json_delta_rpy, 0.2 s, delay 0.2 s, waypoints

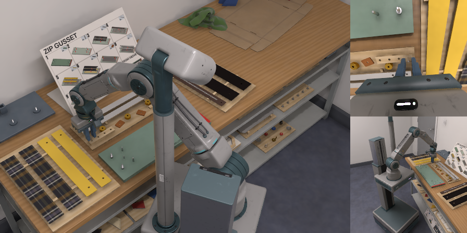R 185 554 49, 1 0 -100, -87 49 -1, 15. Base. Camera -816 -141 1379, 65 23 -72, 34 -94 0

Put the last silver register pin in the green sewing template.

{"arm": {"position": {"x": 0.6, "y": -0.6, "z": -8.2}, "rotation": {"roll": 0.4, "pitch": -0.1, "yaw": 0.7}}, "base": {"forward": -0.1, "left": 0.0, "turn_left": 0.0}}
